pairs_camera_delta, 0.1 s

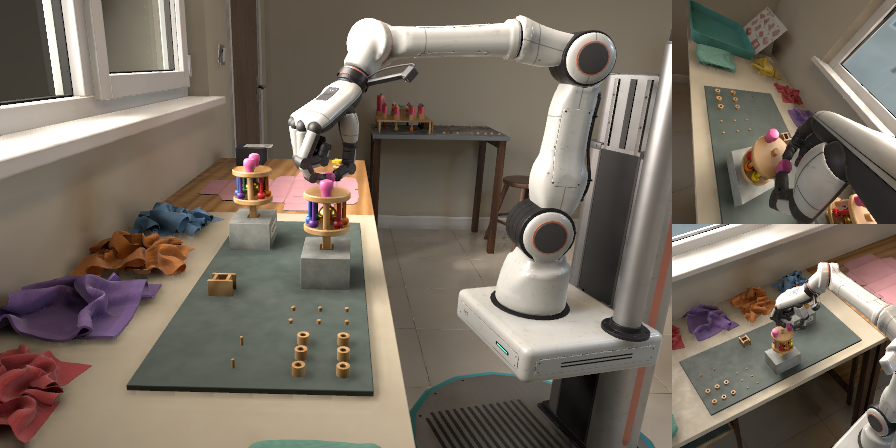R -17 -78 988, -1 95 30, -76 19 -62, 9, tips 24 44 154, 25 87 157, 9 62 103, -14 57 92, -30 56 83. Base. Camera 410, 1 -95 -30

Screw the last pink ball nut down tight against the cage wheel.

position x=+0 y=-1 z=+0 rotation rx=+0.1 ry=+13.7 rz=+4.7 grip=-9 thumb thumb_x=+1 thumb_y=+6 thumb_z=-2 index index_x=+1 index_y=-6 index_z=-2 middle middle_x=+0 middle_y=+0 middle_z=-5 ring ring_x=+0 ring_y=+0 ring_z=-4 little little_x=+1 little_y=+1 little_z=-4 | base forward=+0 left=+0 turn_left=+0.0
